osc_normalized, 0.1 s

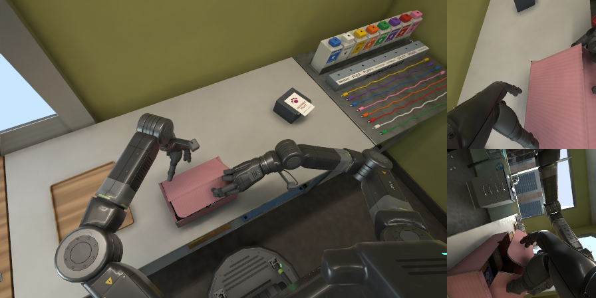R 410 13 147, 48 51 -71, -39 85 35, 87, tips 15 -3 124, 24 99 126, 6 98 125, -9 41 64, -21 40 58. L 530 126 143, -35 29 -89, -56 69 45, 96, tips 15 12 123, 23 -104 125, 6 -106 125, -10 -41 66, -21 -39 60. Base. Camera 180 170 859, 42 -26 -87, -46 -89 4

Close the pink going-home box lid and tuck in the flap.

[0.000, 0.000, 0.000, 0.000, 0.000, 0.000, -0.44, 0.000, 0.013, 0.003, 0.000, -0.009, 0.003, 0.000, -0.009, 0.000, -0.006, -0.001, -0.009, -0.001, 0.000, -0.010, 0.017, -0.019, -0.032, 0.080, 0.062, 0.049, -1.00, 0.000, 0.000, 0.000, 0.000, 0.000, 0.000, 0.000, 0.000, 0.000, 0.000, 0.000, 0.000, 0.000, 0.000, 0.000, 0.000, 0.000, 0.000]
